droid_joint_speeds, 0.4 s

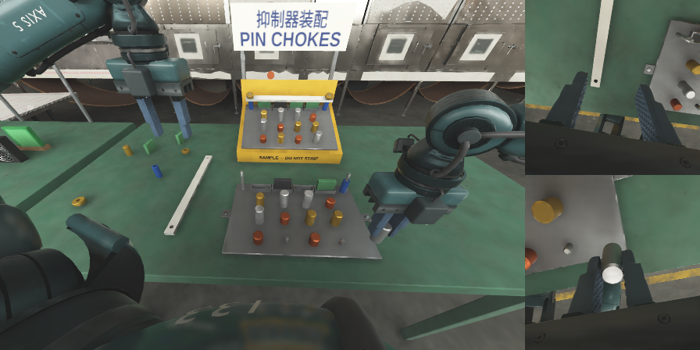R joints 117 35 -105 117 -69 82 56, 369 -104 926, -1 -1 -100, 36 -93 0, 21. L joints 136 70 -102 113 -63 113 64, 339 328 1059, 0 1 -100, 29 -96 -1, 51. Torso joints 279. Base. Head 23 40. Camera 108 33 1217, 71 30 -64, 39 -92 0

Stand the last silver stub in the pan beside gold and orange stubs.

[-0.02, -0.39, 0.01, -0.07, 0.01, -0.16, 0.29, 1.00, 0.00, 0.00, 0.00, 0.00, 0.00, 0.00, 0.00, 0.54, 0.001, 0.000, 0.000, 0.000, 0.00, 0.00]
